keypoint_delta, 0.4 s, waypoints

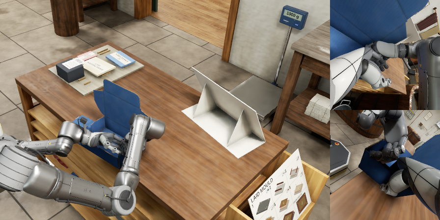R -93 1168 1131, 4 100 5, -86 1 51, 5, tips 17 40 133, 25 62 135, 6 61 133, -11 59 131. L -131 1065 1051, 78 15 -60, -51 -39 -76, 32, tips 15 -26 134, 25 -75 135, 7 -74 135, -9 -71 131. Base. Camera 1189, 3 63 78, 100 -5 0

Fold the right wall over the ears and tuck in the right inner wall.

R500502500495499502503499498t494514496i499494497m500496498r500499500 L500514501502500503497498495t500500500m500500500r496493501 B500500500
